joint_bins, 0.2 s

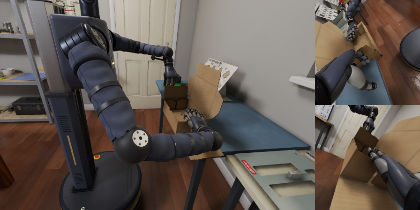R joints 32 44 -48 75 133 -62 -91, 492 -153 753, -2 60 -80, 16 79 59, 30, tips 57 103 75, 27 143 97, 4 154 102, -18 145 97, -40 124 85. L joints 73 57 -80 114 96 -62 -31, 440 161 870, -1 10 -100, -11 99 10, 64, tips 15 -4 125, 23 -82 125, 6 -85 125, -10 -40 66, -22 -39 60. Torso joints 632. Base. Camera 209 -732 1182, 17 88 -44, 98 -16 6

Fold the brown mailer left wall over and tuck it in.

128 128 128 128 128 128 128 83 128 128 127 128 128 128 128 128 128 128 128 128 128 129 127 131 120 125 128 124 132 138 140 128 121 128 128 128 128 128 129 128 128 128 128 128 128 128 128 128 128 128
